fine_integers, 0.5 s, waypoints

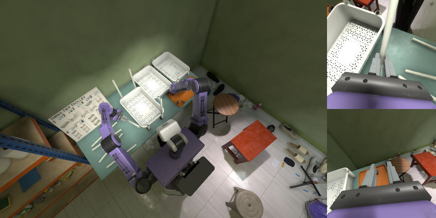R 389 -574 181, -19 -92 -34, -98 20 0, 31. L 530 70 142, -50 -38 -78, -33 92 -24, 13. Base. Camera -21 129 1259, 34 -28 -90, -67 -74 -2
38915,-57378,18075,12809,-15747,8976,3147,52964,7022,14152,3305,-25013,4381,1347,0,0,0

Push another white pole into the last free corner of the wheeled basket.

38906,-57373,18078,12811,-15748,8977,3147,44145,7766,20475,5355,-18459,5825,0,0,0,-4
